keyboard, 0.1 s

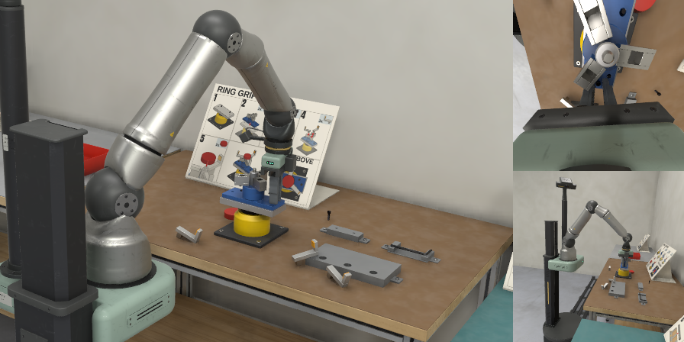R 77 729 1930, 0 100 0, 33 0 95, 15. Base. Camera 1691, 1 32 95, 100 -4 0

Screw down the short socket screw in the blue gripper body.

> q12
